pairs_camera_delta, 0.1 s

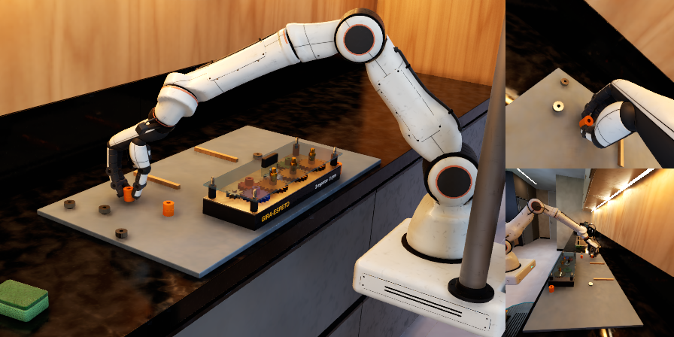R -296 50 1753, -5 93 36, -83 -24 50, 14, tips 21 48 176, 35 84 178, 9 84 178, -14 58 82, -31 58 75. Base. Camera 736, 5 -93 -36

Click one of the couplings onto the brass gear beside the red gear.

position x=+12 y=-26 z=-8 rotation rx=+0.0 ry=+1.0 rz=+0.3 grip=-14 thumb thumb_x=+3 thumb_y=+29 thumb_z=-10 index index_x=-4 index_y=-17 index_z=-6 middle middle_x=-1 middle_y=-14 middle_z=-6 ring ring_x=-1 ring_y=+2 ring_z=-2 little little_x=+0 little_y=+1 little_z=-3 | base forward=+0 left=+0 turn_left=+0.0
